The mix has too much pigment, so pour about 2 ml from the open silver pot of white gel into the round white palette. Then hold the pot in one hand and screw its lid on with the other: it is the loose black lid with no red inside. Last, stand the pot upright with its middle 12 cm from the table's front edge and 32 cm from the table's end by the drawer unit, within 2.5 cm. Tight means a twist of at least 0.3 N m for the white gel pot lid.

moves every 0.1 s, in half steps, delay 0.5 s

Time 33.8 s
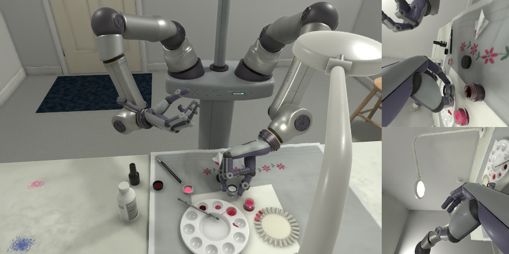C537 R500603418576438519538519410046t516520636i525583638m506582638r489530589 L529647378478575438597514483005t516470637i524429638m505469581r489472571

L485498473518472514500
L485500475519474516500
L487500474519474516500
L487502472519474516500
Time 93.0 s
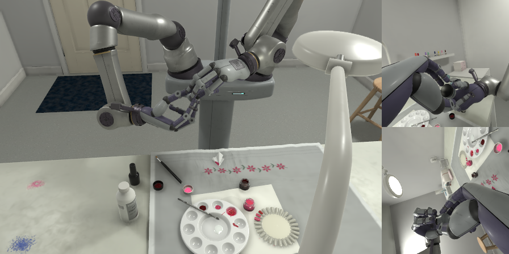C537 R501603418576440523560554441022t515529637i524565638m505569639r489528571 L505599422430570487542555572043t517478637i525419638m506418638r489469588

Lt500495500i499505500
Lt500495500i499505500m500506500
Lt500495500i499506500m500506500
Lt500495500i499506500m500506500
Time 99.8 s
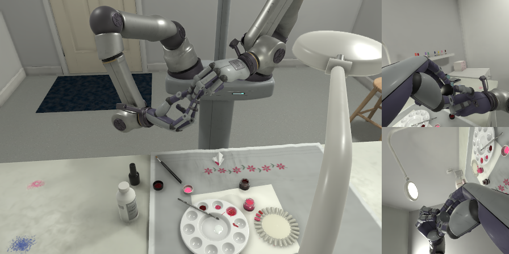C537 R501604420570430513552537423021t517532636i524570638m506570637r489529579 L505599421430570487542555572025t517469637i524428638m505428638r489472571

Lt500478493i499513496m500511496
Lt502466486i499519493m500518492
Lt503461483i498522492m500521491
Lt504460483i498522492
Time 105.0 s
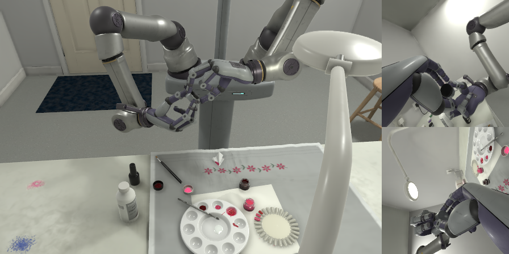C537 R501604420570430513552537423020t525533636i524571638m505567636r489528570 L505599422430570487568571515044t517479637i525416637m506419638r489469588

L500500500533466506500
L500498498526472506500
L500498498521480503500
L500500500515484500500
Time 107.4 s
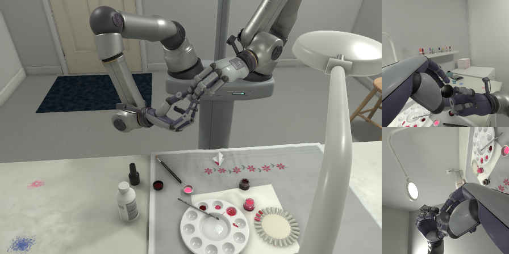C537 R501604420570430513552537423021t517533636i524570638m505570638r489528570 L505599421430570487536550578034t517474637i525422637m506425638r489469588

Lt500499500i500499500m500502499
Rt502538483i498478492m500479489 Lt501483496i500506498m500509497r500501497
Lt502474493i499510497m500513495r500502495
Lt502479494i499509498m500511496
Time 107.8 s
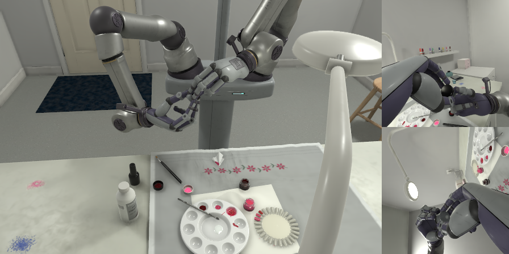C537 R501604420570430513552537423021t516533636i524570638m506570638r489528570 L505599421430570487536550578029t517472637i525426637m506427639r489469588

Lt502476492i499511497m500513495r500501495
Lt502473490i499513496m500515494r500501495
Lr500501495
Lr500501495
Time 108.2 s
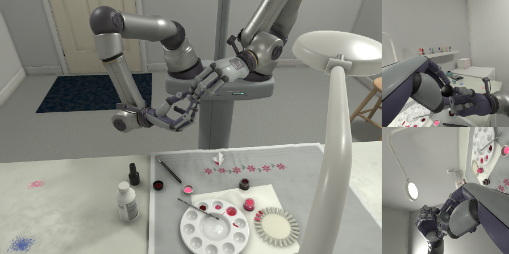C537 R501604420570430513552537423021t516533636i524570638m505570638r489528570 L505599421430570487536550578027t517471637i524427637m506428638r489469588

Lr500501495
Lr500501495
Lr500500495
hold
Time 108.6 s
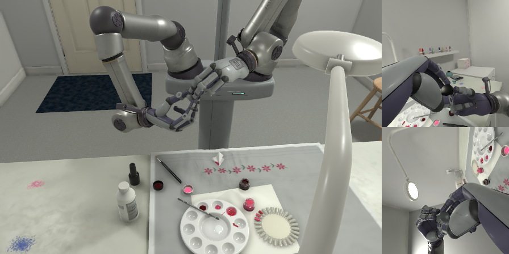C537 R501604420570430513552537423021t516533636i524570638m505570638r489528570 L505599422430570487536550578024t517469636i524428637m506428638r489471581

hold
hold
hold
hold
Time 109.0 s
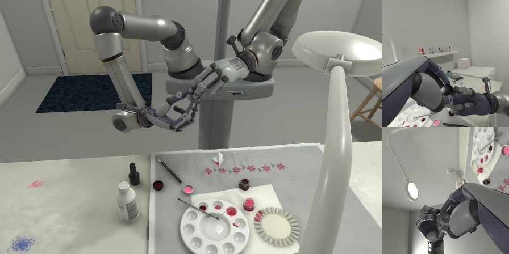C537 R501604420570430513552537423021t516533636i524570638m505570638r489528570 L505599422430570487536551578024t517469636i524428637m506428638r489473575

L500500500498504500500
L500500500494508500500
L500500500487512497500
L500500502481518497500
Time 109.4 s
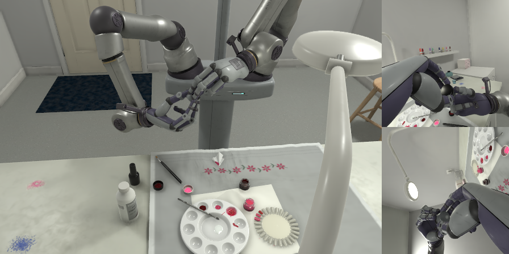C537 R501604420570430513552537423021t516533636i524570638m506570638r489528570 L505599422430570487536551578024t517469636i524428637m505428638r489472571

L500500500476524496500
L500500500472530495500
L502498500470532495500t500471489i499514495m500515493r500500499
Rt508539483i499480492 L502498500468532496500t500467487i499516494m500516492
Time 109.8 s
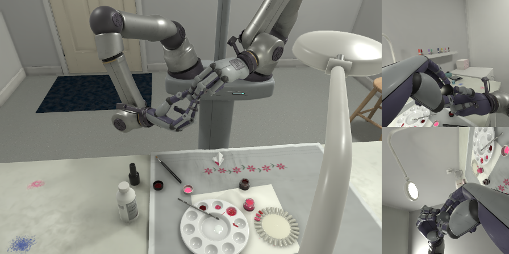C537 R501604420570430513552537423021t516533636i524570638m506570638r489528570 L505599421430570487538552576024t517469636i524428637m506429637r489472571

L500498500468532496500t499464484i499519493m500518491
L500498500468534496500t498462483
Rt513539483m500477488 L500498502470532495500
L500498500474526496500t495462483
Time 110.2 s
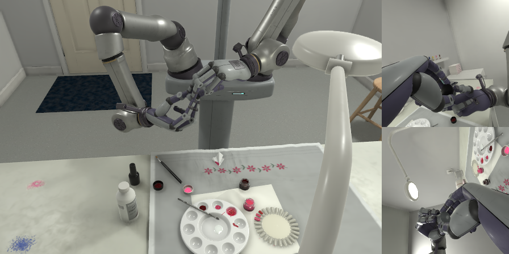C537 R501603420570430513552537423021t512532636i524569637m505571638r489528570 L505599422430571487552562558024t519469636i524428637m506429637r489472571

Rt517540483i499483493 L500498500481520497500
L500498500485516498500
L500498502491510498500t491462483i499520493
Rt519540483 L500500502496506501500
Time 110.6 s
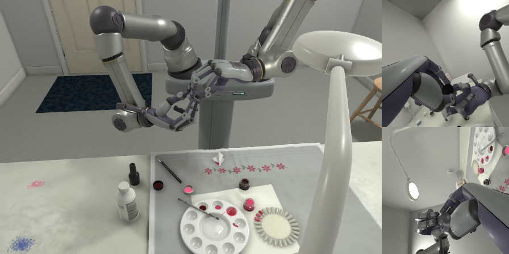C537 R501603420570430513552537423021t508532636i524568637m505571638r489528570 L505599422430570487566570528022t523469636i524428637m505431636r489472571

Rt520541482 Lt489462483
hold
Rt521541482 L500498500t488462483
hold
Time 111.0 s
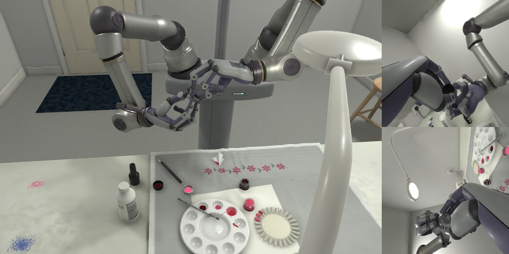C537 R501603420570430514551537422021t506532635i524567637m505571638r489528570 L505599421430571487570571507022t526469636i524428637m505432636r489472571

Rt522541481 Lt486462483m500515493
hold
hold
Lt498459482i498522493m500520490
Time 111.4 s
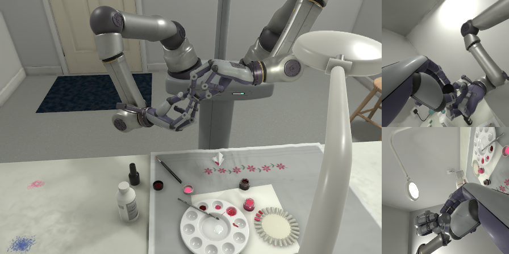C537 R501603420570430514551536422021t507532636i524567637m506571638r489528570 L505599422430570487570571505022t526469636i524428637m505432636r489472571

Rt513541481m500477487
hold
hold
Rt509541482m500478489
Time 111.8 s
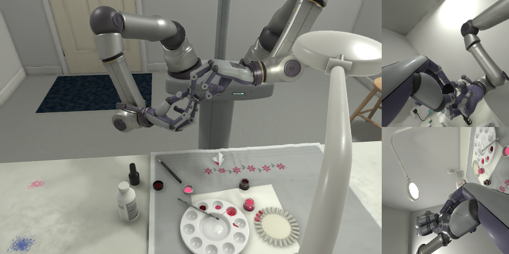C537 R501603420570430513551536422020t515532636i524565636m506571638r489528570 L505599422430570487570571505022t524469636i524428637m506431637r489472571

hold
hold
hold
Rt507541481i499485494
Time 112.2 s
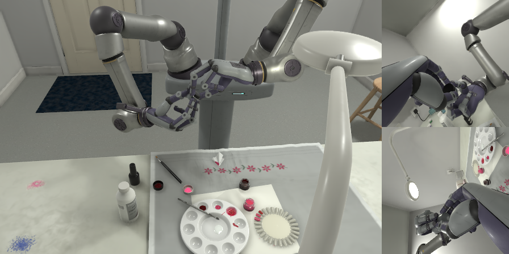C537 R501603420570430514552536422020t519532637i524566636m505570637r489528570 L505599421430570487570571505020t530467636i524427638m506433637r489472571

hold
hold
Rt506536486i499487495m500480490
Rt503518495i500494498m500491496 Lt491465486i498520493m500516492
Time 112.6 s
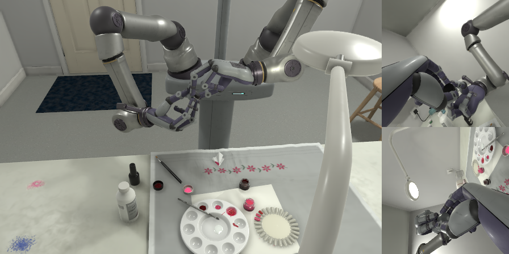C537 R501603420570430514552536423020t519532637i524566636m506570637r489528570 L505599421430570487570571504020t531467636i524427638m505433637r489472571

Rt501500500i500501500m500501500 Lt491469488i499518494m500514494
Rt501499500 Lt490471490i499517495m500512495
Ri500502500m500502500 Lt490473491i499516496m500511495
Rt502500499i500502500m500502500 Lt492473491i499515496
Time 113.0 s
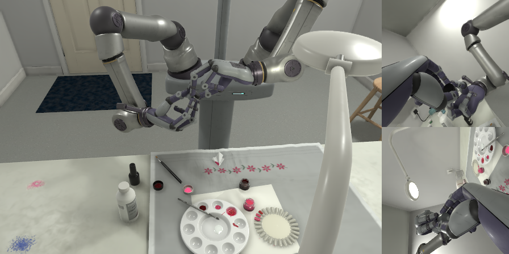C537 R501603420570430514552536423020t519532637i524566636m506570637r489528570 L505599421430570487570571504020t531467636i524427638m505433637r489472571

Rt502498499i500504500m500504500 Lt495473491i499514496
Rt501492500i501512501m500509500r500501508 Lt497474491i499513496
Rt500490500i501516501m500509500r500501510 Lm500512494
Rt499491500i501510501r500501510 Lt498474491
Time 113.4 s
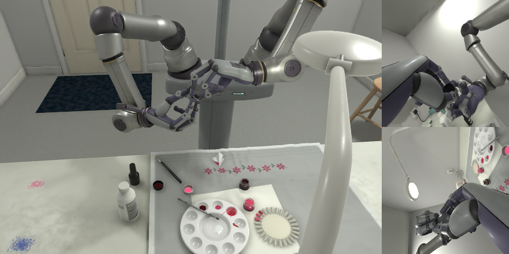C537 R501604420570430514552537423025t517528637i524567637m506571638r489528570 L505599421430570487570571504021t529468636i524427638m506433637r489472571

Rt499498500r500502509
Rt499501500r500502508 Lt499475492
Li499513496
Rt499502500 Lt499476492i499512496m500512495
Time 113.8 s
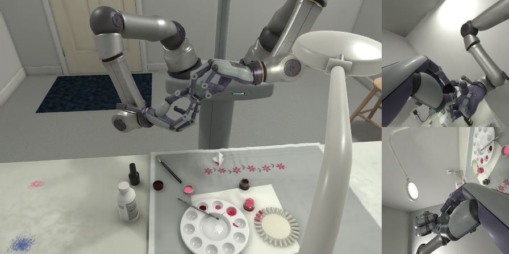C537 R501604420570430513552537423033t518525636i524573637m505576638r489528572 L505599422430570487570571503022t525469637i524428638m506432638r489472571

Rr500500501 Lt499482495i499509498m500508497
hold
hold
R496504499 Lt499482495i499510497
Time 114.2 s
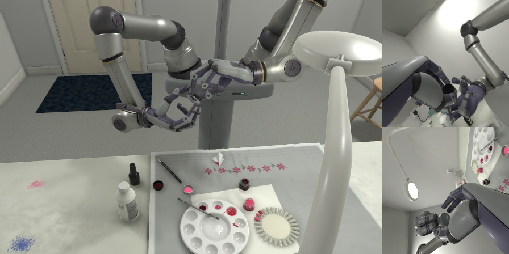C537 R501604420570430513552537423048t517518637i525583638m506583638r489530585 L505599422430570487570571503022t525469637i524428638m505431638r489472571

R491510498
R485516498498502500500 L500498500
R479520497497504503500 L502496501
R474520496494508508500 L504496501
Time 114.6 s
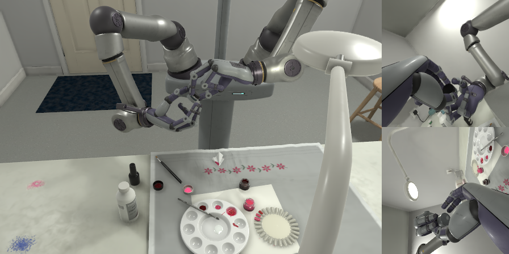C537 R501604420570430513552537423046t516520637i525583638m505583638r489531588 L505599422430570487570571503023t526469637i524427639m506431638r489472571

R472516497489512513500 L504496501
R473508499486518518500 L504494501
R475502500483520521500 L504494501
R480498501481520523500 L506494500
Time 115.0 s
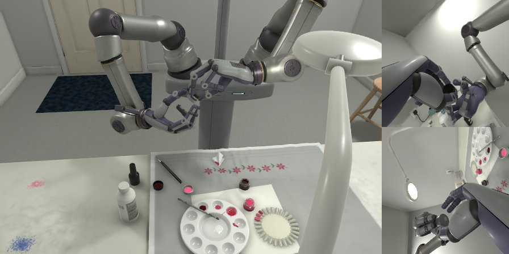C537 R499606419570430513551537423046t516520637i525583638m506583638r489531588 L505599422430570487570571503023t527469637i524427638m506431638r489472571

R479498499479520524500 L508496498500500498500
R479498499479520524500 L509498496501500498500
R481498499482518525500 L509500494501500498500
R482496501482518527500 L510500491503500495500
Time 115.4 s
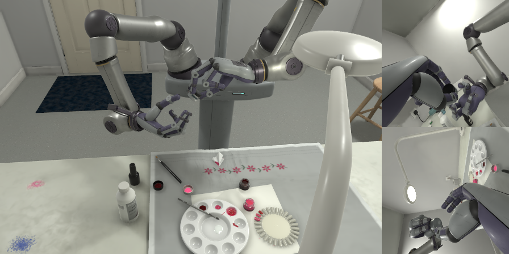C537 R493609419578438511541535416046t516520637i525583638m505583638r489531588 L506598422430570487570571503023t527469637i524427638m505431638r489472571

R482496501480516528500 L510502489503500495500
R484496500480516528500 L512506489502500493500
R484498500482514527500 L511510487502500493500
R484496500482514527500 L509510485502498493500
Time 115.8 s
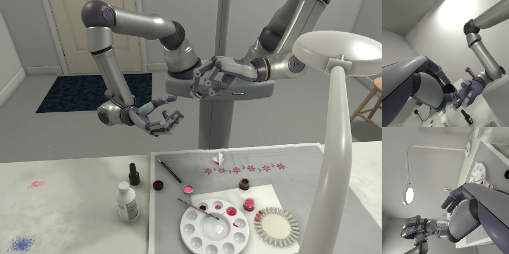C537 R489610418589454507521527406046t516520637i525583638m506583638r489531588 L508597421430571487571570504023t527469637i524427638m506431638r489472571

R485496500481514530500 L508514483504498491500
R487496499481512530500 L510516481504500491500
R487498499481510530500 L509518479504500491500
R487498499481510530500 L507522480505500488500
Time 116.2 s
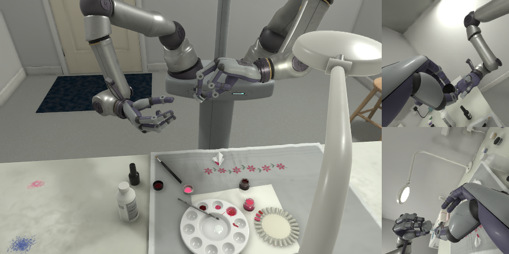C537 R486610418597474500504516401046t516520637i525583638m505583638r489531588 L510598419433574489574567505023t527469637i524427638m505431638r489472571

R487496499483510531500 L507522480505498488500
R487496499483508531500 L507522480503498489500
R489496499483506531500 L506522482503498489500
R491498498481506532500 L506524482505498486500
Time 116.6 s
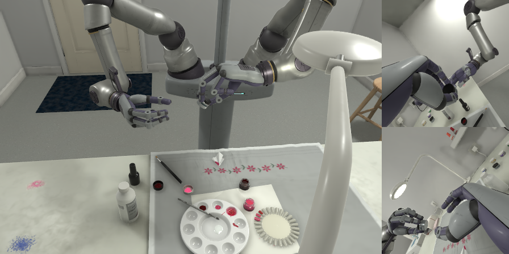C537 R482610418600495492492501400046t516520637i525583638m505583638r489531588 L512601416438578490578563507023t527469637i524427638m506431638r489472571

R491496498482506534500 L506524482503498487500
R491498498484504533500 L502524483503498489500
R491498498484504533500 L502524485503498489500
R493498498484504533500 L502526485503498487500
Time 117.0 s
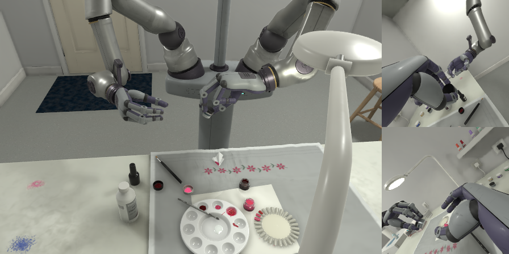C537 R479610417597517484487485402046t516520637i525583638m505583638r489531588 L514606412445583493583555510023t527469637i524427638m506431638r489472571

R495498497484502533500 L502526485503498487500
R495498497484500533500 L500526485503498489500
R493498498486500533500 L501526487503496489500
R495498497486500533500 L499526488503496487500
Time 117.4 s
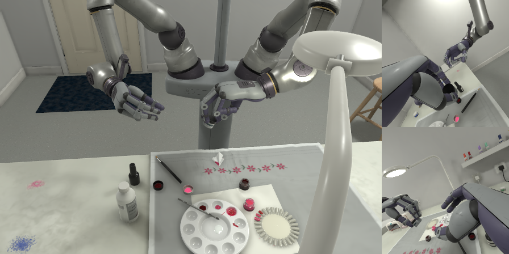C537 R477611417590538477488469406046t516520637i525583638m505583638r489531588 L515611408453588495587547512023t527469637i524427638m506431638r489472571

R497498497486498535500 L497526488501498487500
R497498495486498535500 L498528490501498489500
R497500495486496535500 L498528490501496489500
R499500496486496535500 L498528490501496487500
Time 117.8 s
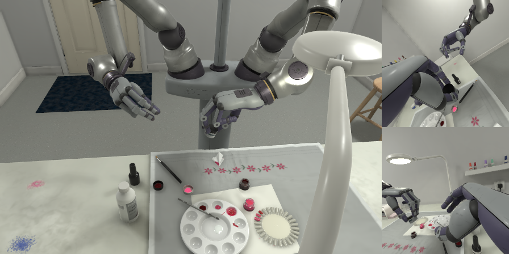C537 R475611416577556469497455411046t516520637i525583638m506583638r489531588 L516617404462592496591538515023t527469637i524427638m506431638r489472571

R499500496486496535500 L496530491501496487500
R501500496486494535500 L496530491501496487500
R500500494488494534500 L494530493501496487500
R500500494488492534500 L494530493501496489500
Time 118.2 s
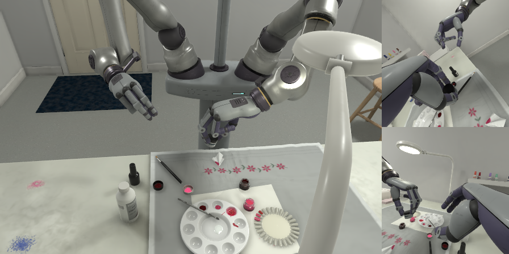C537 R473611415561570463510447416046t516520637i525583638m505583638r489531588 L516624402470595497594530517023t527469637i524427638m506431638r489472571

R500502494488492534500 L495530495501498489500
R502502493488492534500 L495530495499498490500
R503500495490490534500 L495528497500496492500
R502500493490490534500 L495526497500496494500
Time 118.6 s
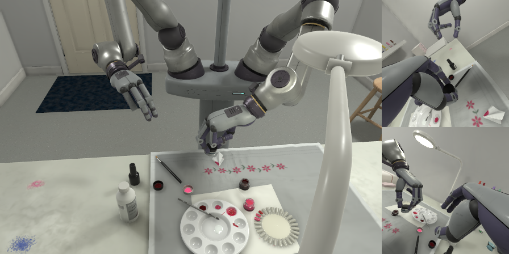C537 R472612413543579457527443423046t516520637i525583638m506583638r489531588 L516630400479598498596521521023t527469637i524427638m506431638r489472571

R504502493490488534500 L495524497500498494500
R504504493490488534500 L495522497
R504504493490488534500 L496522499499500496500
R507502494492486533500 L500518498499498496500
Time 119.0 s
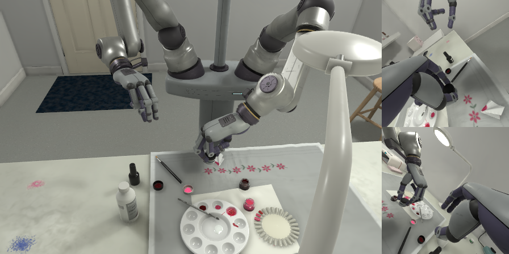C537 R472612412524584451546446430046t516520637i525583638m505583638r489531588 L515637399488599498597513523023t527469637i524427638m506431638r489472571

R506502492492486533500 L498514499
R506502492491486531500 L500512500500500498500
R508504492492484533500 L500510500500500498500
R508504492493484531500 L500508500
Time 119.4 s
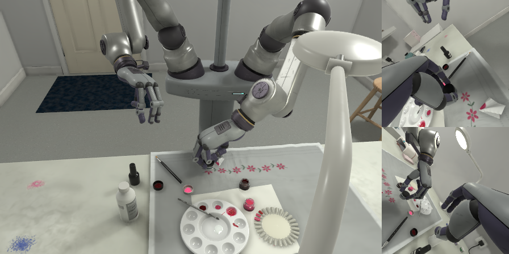C537 R472613410507584446565455439046t516520637i525583638m505583638r489531588 L514643398492600498597508525023t527469637i524427638m505431638r489472571

R506504492496486526500
R505502495496492517500 L500502500
R503502497497494511500 L500502500
R502500500500496506500
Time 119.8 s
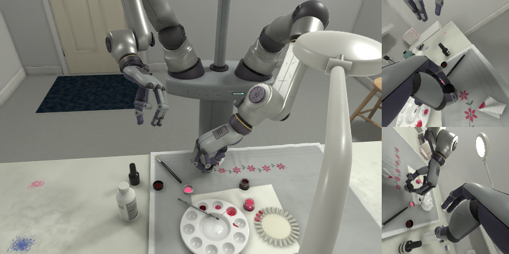C537 R473613408492580441580470449046t516520637i525583638m506583638r489531588 L514646398494600498597506525023t527469637i524427638m506431638r489472571

R500500500
L500500500
hold
hold
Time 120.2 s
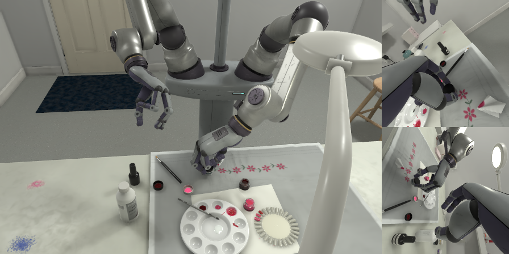C537 R474614406483575436589484458046t516520637i525583638m505583638r489531588 L514647398495600497596506526023t527469637i524427638m506431638r489472571

hold
hold
L500504500502500500500
L500510500
